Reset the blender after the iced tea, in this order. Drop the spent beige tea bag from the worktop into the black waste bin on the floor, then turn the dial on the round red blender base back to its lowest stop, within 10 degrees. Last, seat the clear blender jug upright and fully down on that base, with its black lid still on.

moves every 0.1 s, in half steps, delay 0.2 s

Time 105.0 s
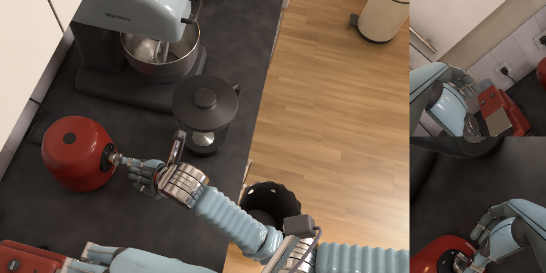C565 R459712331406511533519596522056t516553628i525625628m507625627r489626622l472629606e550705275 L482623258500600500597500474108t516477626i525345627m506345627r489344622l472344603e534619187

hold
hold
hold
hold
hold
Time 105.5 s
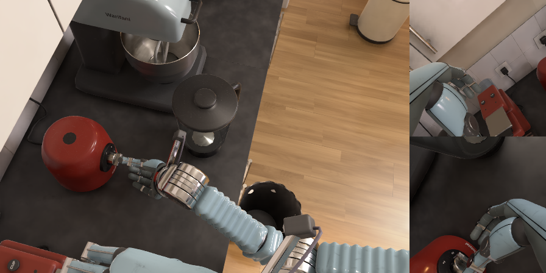C565 R459712331406511533519596522056t516553628i525625628m507625627r489626622l472629606e550705275 L482623258500600500597500474108t516477626i525345627m506345627r489344622l472344603e534619187

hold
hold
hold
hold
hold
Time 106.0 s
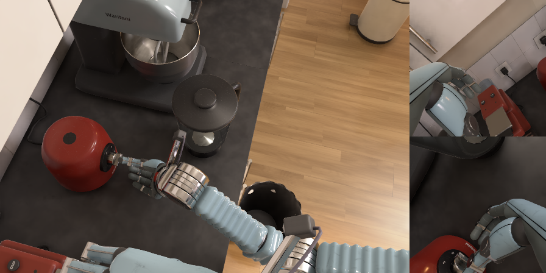C565 R459712331406511533519596522056t516553628i525625628m507625627r489626622l472629606e550705275 L482623258500600500597500474108t516477626i525345627m506345627r489344622l472344603e534619187

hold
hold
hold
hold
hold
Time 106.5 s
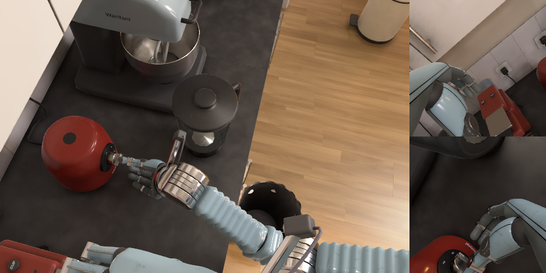C565 R459712331406511533519596522056t516553628i525625628m507625627r489626622l472629606e550705275 L482623258500600500597500474108t516477626i525345627m506345627r489344622l472344603e534619187

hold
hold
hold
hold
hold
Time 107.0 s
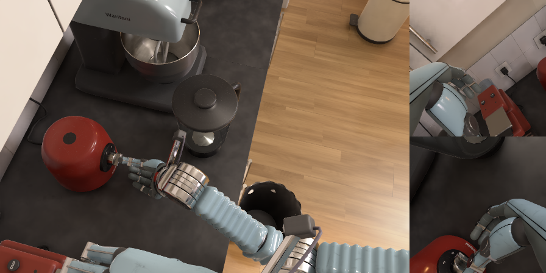C565 R459712331406511533519596522056t516553628i525625628m507625627r489626622l472629606e550705275 L482623258500600500597500474108t516477626i525345627m506345627r489344622l472344603e534619187

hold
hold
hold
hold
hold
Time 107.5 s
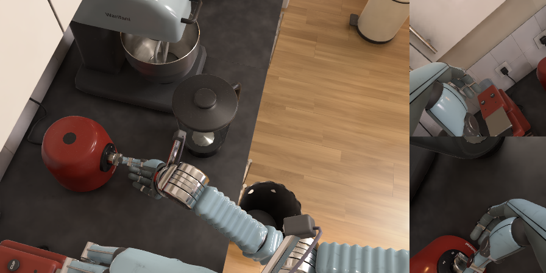C565 R459712331406511533519596522056t516553628i525625628m507625627r489626622l472629606e550705275 L482623258500600500597500474108t516477626i525345627m506345627r489344622l472344603e534619187

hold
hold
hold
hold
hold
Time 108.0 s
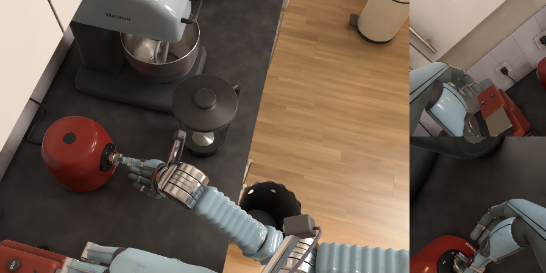C565 R459712331406511533519596522056t516553628i525625628m507625627r489626622l472629606e550705275 L482623258500600500597500474108t516477626i525345627m506345627r489344622l472344603e534619187

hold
R496502502t500501500i500499500m500499500r500499500l500499500
R489504506
R482506508t500499500i499500500m500499500
R476504508t500501500i500498500
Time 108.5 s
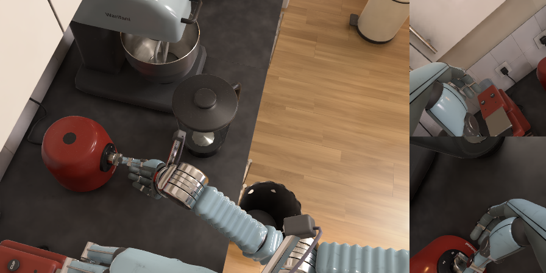C565 R458713331406511533519596522055t516553628i525625628m507625627r489626622l472629606e550705275 L482623258500600500597500474108t516477626i525345627m506345627r489344622l472344603e534619187

R475502510t500498500i500500499
R478502507t500501500i500499500m500499500
R483500504i500501500
R490498502
hold
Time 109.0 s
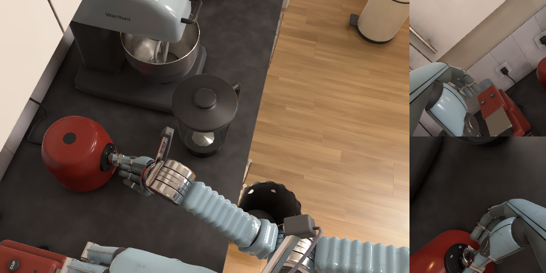C565 R452714334406511533519596522055t516553628i525624627m507625627r489625622l472628606e547699277 L482623258500600500597500474108t516477626i525345627m506345627r489344622l472344603e534619187

R500500500
Rt500504499i500494500m500494500r500494500l500494500
Rt500510499i500488500m500488500r500488500l500488500
Rt500511499i500488500m500488500r500488500l500488500
Rt500511500i500488500m500488500r500488500l500488500
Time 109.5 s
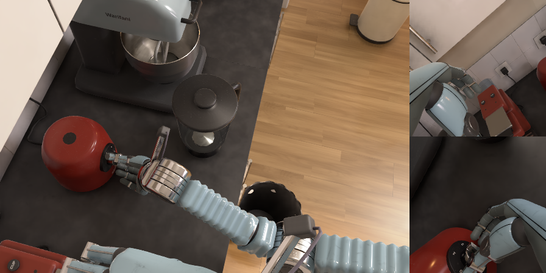C565 R450714334406511533519596522052t516555628i525623627m506623627r489624622l472627606e547697278 L482623258500600500597500474108t516477626i525345627m506345627r489344622l472344603e534619187

Rt500510500i500489500m500490500r500489500l500489500
Rt500509499i500495500m500495500r500495500l500495500
Rt500507499i500500499m500500499r500497500l500497500
Rt500510498i499498499m500499499
Rt501513498i499495499m500497499
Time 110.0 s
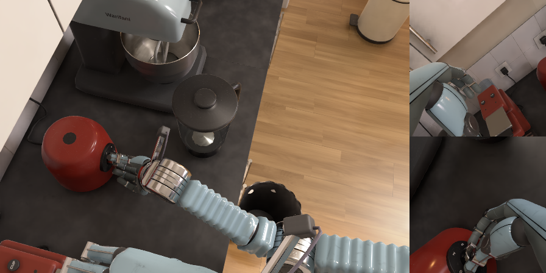C565 R451714334406511533519596522026t516567628i525608628m507609628r489606622l472608606e547697278 L482623258500600500597500474108t516477626i525345627m506345627r489344622l472344603e534619187

R500500500505500497500t501511498i499493499m500496499
R500502500512498495500m500495499r500499500
R503502500519496493500
R501502501526494492500
R501502501532492488500
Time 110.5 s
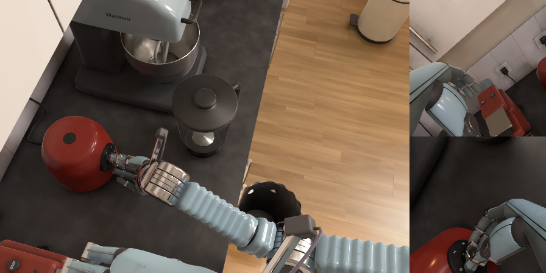C565 R450714334406511533520594526025t516569628i525610627m507611627r489606622l472608606e547697278 L482623258500600500597500474108t516477626i525345627m506345627r489344622l472344603e534619187

R503500500535492488500e510524501
R501502501535494488500
R501500501535494488500
R503500500533494487500
R501500501533494487500
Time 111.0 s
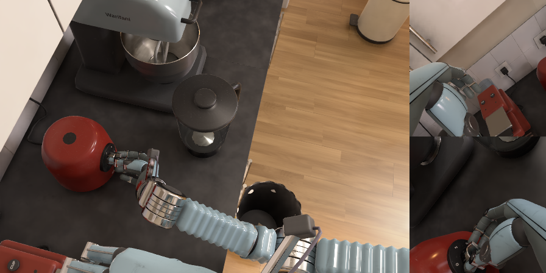C565 R450714334405511530526580554025t516569628i525610627m507610627r489605622l472608606e549702277 L482623258500600500597500474108t516477626i525345627m506345627r489344622l472344603e534619187

R501500501533494487500
R501500501535494485500
R501500501535494485500
R501500501533494487500
R501500501533496487500 L501500499
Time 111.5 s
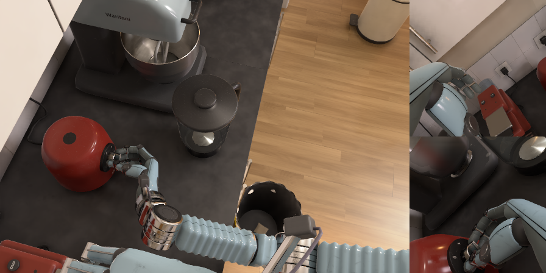C565 R450714334405514529531554578025t517569628i525610627m507610628r489605622l472608606e551706276 L482623258500600500597500474108t516477626i525345627m506345627r489344622l472344603e534619187

R501500501535496485500
R501500501535496485500
R501500501533496487500
R501500501533498487500
R501500501533498487500
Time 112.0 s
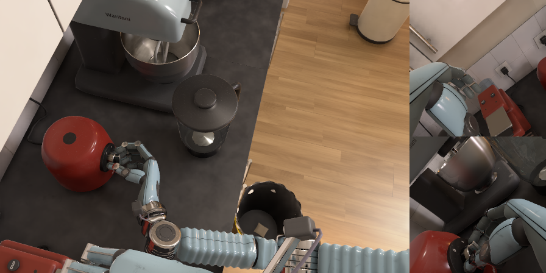C565 R450714334406517529532521592025t517569628i525610627m507610628r489605622l472608606e553710277 L482623258500600500597500474108t516477626i525345627m506345627r489344622l472344603e534619187

R501500501533498487500
R501500501530498487500
R501498501522500490500
R501500501514500494500t500506499i499495500m500497499
Rt500503500i500498500m500499500
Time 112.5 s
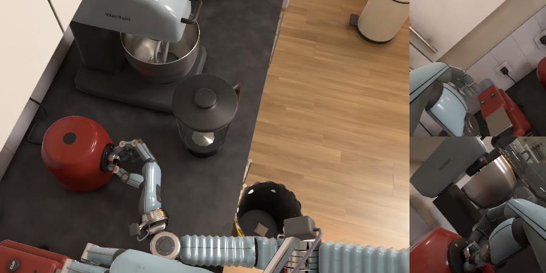C565 R450714334407519533531487594025t516569628i525610627m507610628r489605622l472608606e554711278 L482623258500600500597500474108t516477626i525345627m506345627r489344622l472344603e534619187

Rt499499500i500501500m500501500r500501500l500501500
Rt500499499i500503500m500504500r500504500l500504500
Rt500497501i500505500m500506500r500506500l500506500
Rt500485499i500514500m500512500r500513500l500514500
Rt500488497i500509500m500506500r500512500l500511500
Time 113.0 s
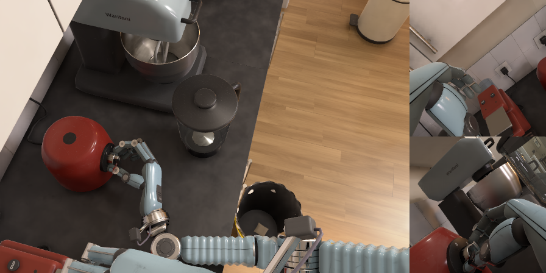C565 R450714334408519534530480593028t517567629i525611627m507611628r489606622l472609606e554711278 L482623258500600500597500474108t516477626i525345627m506345627r489344622l472344603e534619187

Rt500496497i500503500r500508500
hold
R501498499t499502500 L500498500
R501498499
R505496497
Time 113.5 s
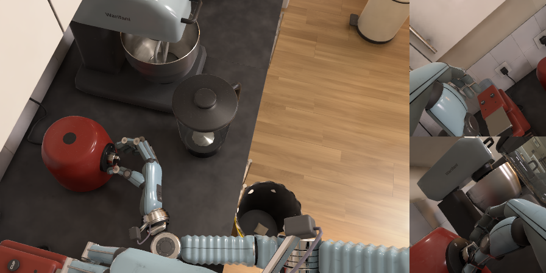C565 R451714334408519534530481593044t517559627i525620628m507620628r489620622l472622606e554711278 L482623258500600500597500474108t516477626i525345627m506345627r489344622l472344603e533619187

R510494492
R515494489e516520509 L501500499
R519492488
R518492489
R512494492
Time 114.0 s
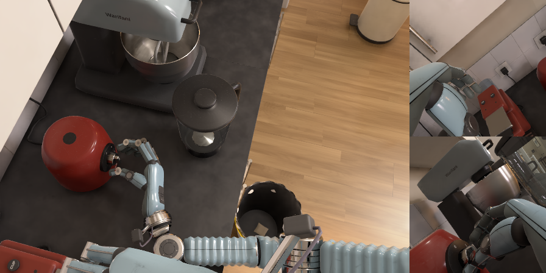C565 R452713333408519534530481593044t516559628i525619628m507620628r489620622l472622606e556714279 L482623258500600500597500474108t516477626i525345627m506345627r489344622l472344603e534619187

hold
R501500499
hold
hold
R515492495502498504500
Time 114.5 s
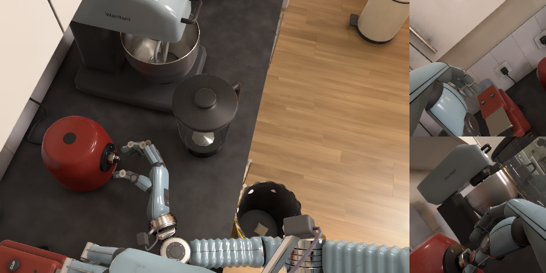C565 R455712331408519534530481593044t516559628i525619628m507620628r489620622l472622606e559717279 L482623258500600500597500474108t516477626i525345627m506345627r489344622l472344603e534619187

R532484488503496511500
R554476482504494520500
R572468476504492528500
R585464471506490532500e576558520
R589460470507490534500
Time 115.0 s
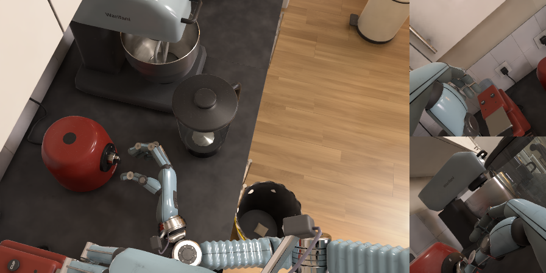C565 R462709328406511531529482594044t516559628i525619628m507620628r489620622l472622606e566725281 L482623258500600500597500474108t516477626i525345627m506345627r489344622l472344603e534619187

R589460470506490535500
R588460471508490536500
R586462473509488535500
R588462480510486531500e575524527
R591464501514484523500e589514548
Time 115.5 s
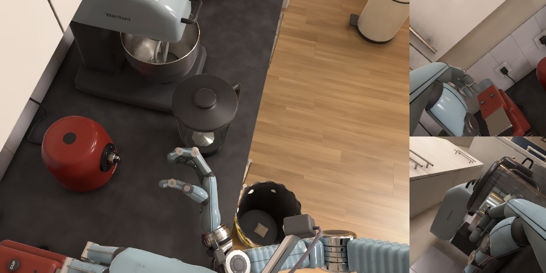C565 R486697320404480522525485596044t516559628i525619628m507620628r489620622l472622606e587739285 L482623258500600500597500474108t516477626i525345627m506345627r489344622l472344603e534619187

R592470518518480516500e607502564
R594472533522476512500
R593474543525474509500
R593474546526474507500
R590472546524474506500
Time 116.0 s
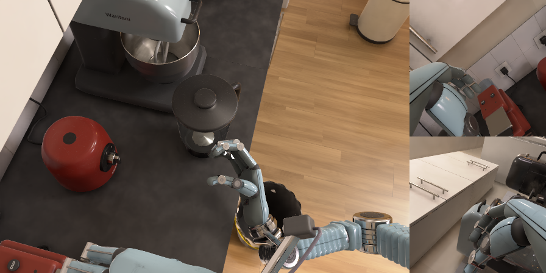C565 R511687321408461500511475596044t516559628i525619628m507620628r489620622l472622606e615741299 L482623258500600500597500474108t516477626i525345627m506345627r489344622l472344603e534619187

R579472552519476503500
R564472560510480498500e595412550
R539470573498486490500e566416543
R517468585486492485500e542422537
R504468595479496481500e526420537
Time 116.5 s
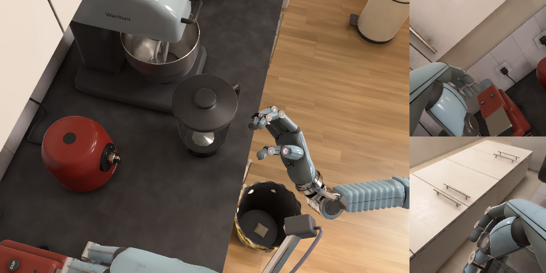C565 R534680334412462471489458590044t516559628i525619628m507620628r489620622l472622606e649721317 L482623258500600500597500474108t516477626i525345627m506345627r489344622l472344603e534619187

R497468599476498479500e519408539
R496468601475500477500e513400536
R495466601473500476500
R495468598475500477500
R496470588478500480500
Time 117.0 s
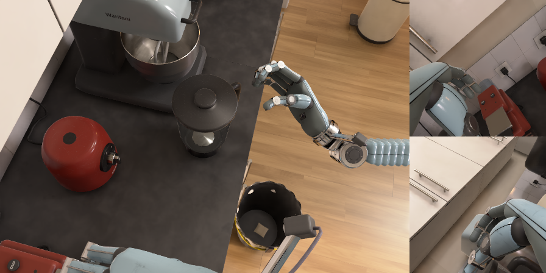C565 R535671359408473470476477594044t516559628i525619628m507620628r489620622l472622606e658696328 L482623258500600500597500474108t516477626i525345627m506345627r489344622l472344603e534619187

R498476568484500485500e492416512 Le501500499
R500484545490502491500e492434506
R500492524494502495500
hold
hold
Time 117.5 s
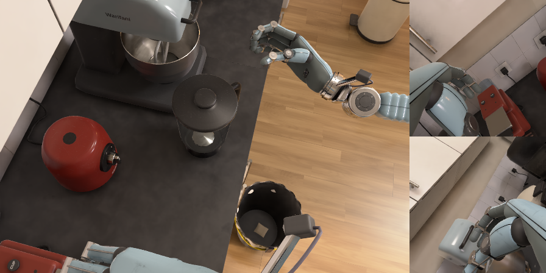C565 R534665380405484472471499596044t516559628i525619628m507620628r489620622l472622606e657671332 L482623258500600500597500474108t516477626i525345627m506345627r489344622l472344603e534619187

hold
hold
hold
R500504500 L501504499e495510503
R500516500e500514500 L499516499e488530508
R499530501e499528499 L496530499e484548512
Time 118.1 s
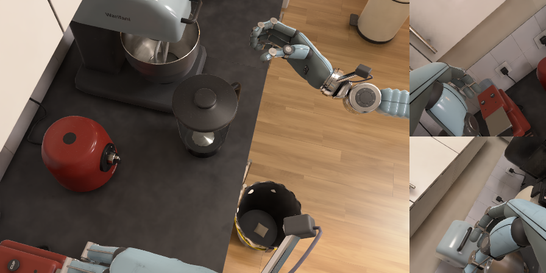C565 R534665381405484472472500596044t516559628i525619628m507620628r489620622l472622606e656670332 L482623258500600500597500474108t516477626i525345627m506345627r489344622l472344603e534619187

R497542500e499544499 L496542502e479560514
R499550499e499552499 L499552501e475566513
R500554500500502500500e499556499 L500556500499500499500e474568509
R500544500e499548499 L500546497e479556508
R500536497e500540497 L500538497e485548508
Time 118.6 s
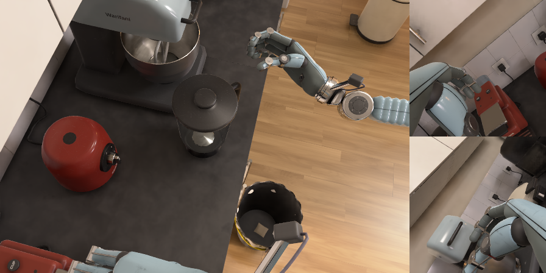C565 R533674381405484472472500596044t516559628i525619628m507620628r489620622l472622606e656679332 L481632259500600500597500474108t516477626i525345627m506345627r489344622l472344603e528633189

R501538499e500540497 L501536499e486548509
R500540500e500544497 L500540500e485552511
R500540500e500544497 L501542501e482554511
R501536499e501540496 L501538499e484550509
R501534499e501540496 L501534499e485548511
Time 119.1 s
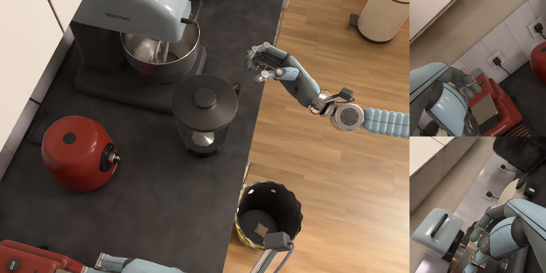C565 R533687381405485473473500596044t516559628i525619628m507620628r489620622l472622606e655691332 L481645259500600500597499474108t516477626i525345627m506345627r489344622l472344603e523648192

R501532499e501538496 L501532499e486546512
R501528499e501536496 L504528498500500500500e489540509
R504520498e503528494 L505518497e493526505
Re503514497 L505504497e500510497
R504498498
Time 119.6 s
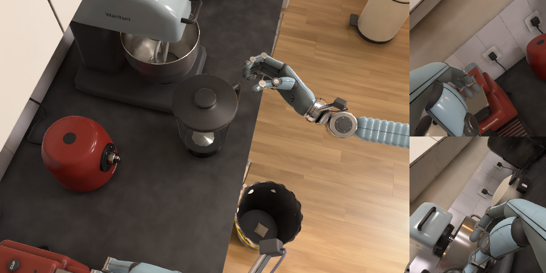C565 R533697381405485473473500596044t516559628i525619628m507620628r489620622l472622606e656702331 L481655259500600500597500474108t516477626i525345627m506345627r489344622l472344603e519661194

hold
R499500499
hold
hold
R501500499t513507500i500511501m500504501r500501500
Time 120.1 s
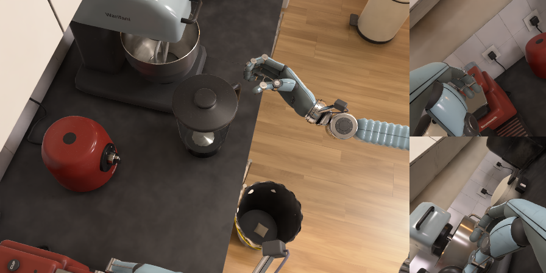C565 R534697381405485473473500596044t516559628i525619628m507620628r489620622l472622606e656704330 L482655258500600500597500474108t516477626i525345627m506345627r489344622l472344603e519662195

Rt541526490i502538497m500526506r500510501l500504500
Rt555547470i503566480m499565495r498538503l496516498
Rt541560449i503566466m498580476r494569483l489538487
Rt504558442i502545464m498565465r493567473l486543478
Rt489536461i501520477m499532474r494541473l489531478
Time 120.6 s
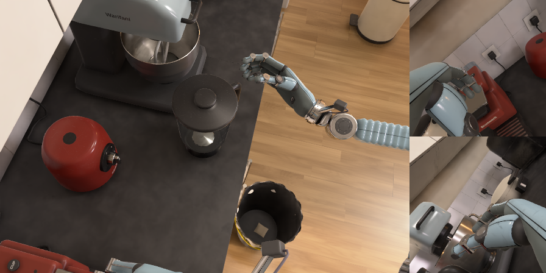C565 R534697381405485473473500596055t556581619i527657625m507648634r488633625l471628606e656704330 L482655258500600500597500474108t516477626i525345627m506345627r489344622l472344603e519662195

Ri501508489m499511486r498514485l494515485
Rt494504496i499495506m500500499r499503496
Rt499500500i497469525m500480516r501492507l500499501
Rt502497503i496442526m500449527r503465522l503481517 L501500499
Rt505496503i496433513m500433520r504439521l507455522
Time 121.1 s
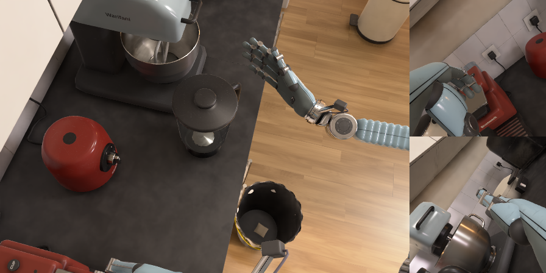C565 R534697381405485473473500596053t562638562i529702590m505713599r481700597l456674581e656704330 L482655258500600500597500474108t516477626i525345627m506345627r489344622l472344603e519662195

Rt504496504i498457501m500446505r504438509l508443513
Rt502498503i499480498m500468498r502456496l506455500
Ri500492498l503476495
Rm500492498l501491497
E500499
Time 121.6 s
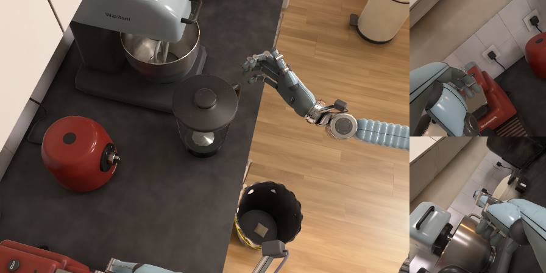C565 R534697381405485473473500596000t566634566i524629614m505638623r486628617l465615601e656704330 L482655258500600500597500474108t516477626i525345627m506345627r489344622l472344603e519662194

Rl500499499 E503483
E508455
E513423
L501500499501500501500 E517402
E517401
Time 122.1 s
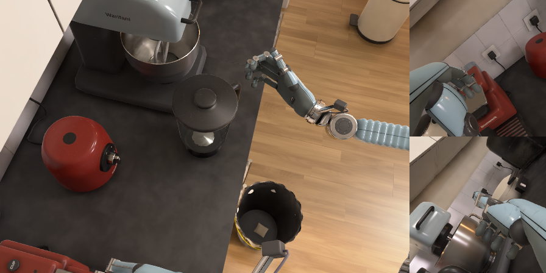C565 R534697381405485473473500596000t566634567i524624613m505630621r486621615l466606598e656704330 L482655258500600500597500474108t516477626i525345627m506345627r489344622l472344603e519662194

E513422
hold
hold
hold
hold
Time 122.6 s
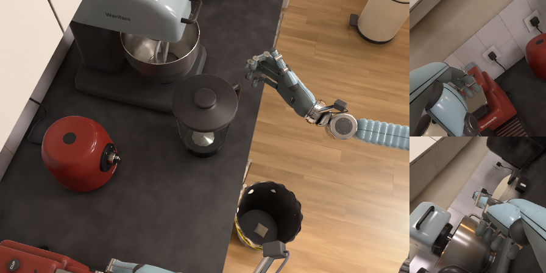C565 R534697381405485473473500596000t566634567i524624613m505630621r486621615l466606597e656704330 L482655258500600500597500474108t516477626i525345627m506345627r489344622l472344603e519662194

hold
hold
hold
R496500498500496500500e499502501
R492500497501490501500e493506504
R485498495501486501500
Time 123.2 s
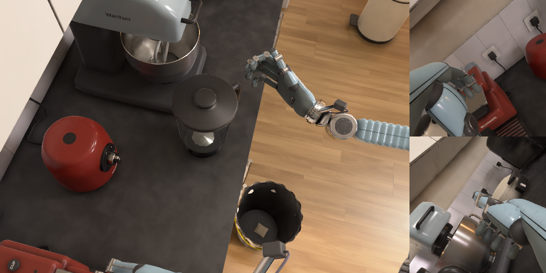C565 R534697381405485473473500596000t566634567i524624613m505630621r486621615l466606597e656704330 L482655258500600500597500474108t516477626i525345627m506345627r489344622l472344603e519662194

R478500493500482500500 L499500499
R474500489500482500500
R471500486500486500500
R465500483500490500500
R461500479
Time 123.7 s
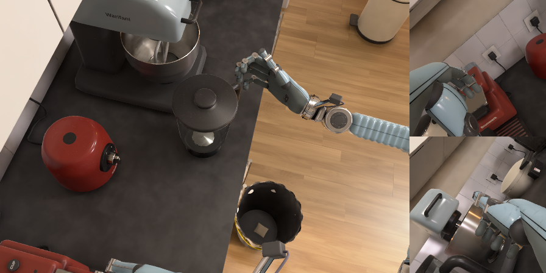C565 R528697378410484459459499591000t566634567i524624613m505630621r486621615l466606597e653710332 L482655258500600500597500474108t516477626i525345627m506345627r489344622l472344603e519662194

R460500477
R461498476
R470498476
R480500475
R491500476
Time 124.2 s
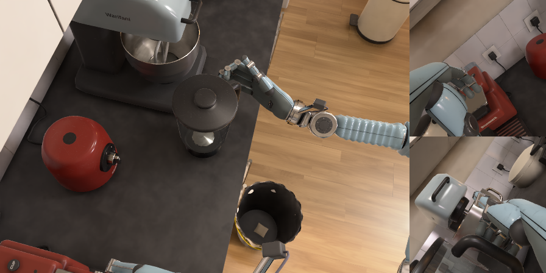C565 R518697372412484456456499590000t566634567i524624613m505630621r486621615l466606597e645707335 L482655258500600500597500474108t516477626i525345627m506345627r489344622l472344603e519662194

R501500477
R508498479
R509498481
R508498485
R506498489
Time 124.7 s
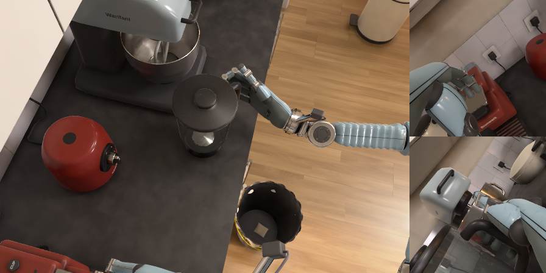C565 R517697366411484457456500590000t566634567i524624613m505630621r486621615l466606597e645703336 L482655258500600500597500474108t516477626i525345627m506345627r489344622l472344603e519662194

hold
hold
Ri499478492m500476491r501477491
Ri499464478m501460476r502462477
Ri500467477m501463474r501465475
